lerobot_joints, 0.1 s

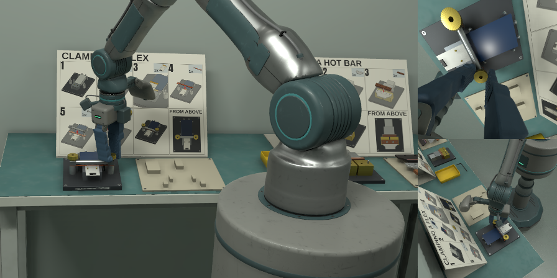R joints -29 54 86 -7 39 167, 597 289 62, 6 -5 -100, 73 -67 8, 24. Torso joints 286. Camera -1053 498 727, 90 -25 -34, -24 -97 7
{"j1.pos": -28.7, "j2.pos": 53.7, "j3.pos": 85.6, "j4.pos": -7.1, "j5.pos": 38.9, "j6.pos": 166.7, "grip.pos": 27, "t1.pos": 285.8}

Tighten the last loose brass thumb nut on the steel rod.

{"j1.pos": -28.6, "j2.pos": 53.8, "j3.pos": 85.6, "j4.pos": -7.1, "j5.pos": 39.0, "j6.pos": 166.7, "grip.pos": 44, "t1.pos": 285.8}
